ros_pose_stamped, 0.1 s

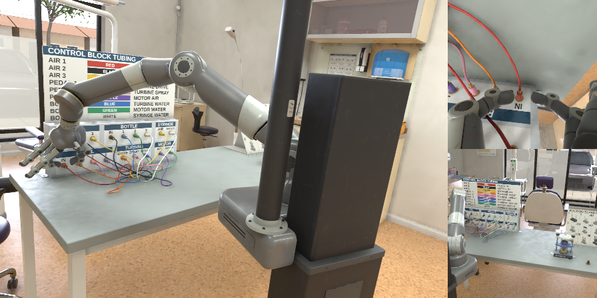R 658 544 903, 41 9 -91, -34 94 -6, 29, tips 0 -27 158, 30 125 157, 0 26 160, -30 125 157. Base. Camera -573 540 1283, 87 -44 -24, -43 -90 10
pose: {position: {x: 0.6575, y: 0.5438, z: 0.9026}, orientation: {x: -0.173, y: 0.961, z: 0.006, w: 0.214}}
gripper: {position: 0.0289}
thumb: {thumb_x: 0.0000, thumb_y: -0.0265, thumb_z: 0.1583}
index: {index_x: 0.0303, index_y: 0.1247, index_z: 0.1567}
middle: {middle_x: 0.0000, middle_y: 0.0257, middle_z: 0.1600}
ring: {ring_x: -0.0303, ring_y: 0.1249, ring_z: 0.1569}
base: {forward: 0.0000, left: 0.0000, turn_left: 0.000}

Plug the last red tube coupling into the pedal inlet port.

pose: {position: {x: 0.6238, y: 0.5463, z: 0.9175}, orientation: {x: -0.173, y: 0.961, z: 0.005, w: 0.214}}
gripper: {position: 0.0284}
thumb: {thumb_x: 0.0000, thumb_y: -0.0265, thumb_z: 0.1581}
index: {index_x: 0.0303, index_y: 0.1246, index_z: 0.1567}
middle: {middle_x: 0.0000, middle_y: 0.0256, middle_z: 0.1601}
ring: {ring_x: -0.0303, ring_y: 0.1248, ring_z: 0.1570}
base: {forward: 0.0001, left: 0.0000, turn_left: 0.000}
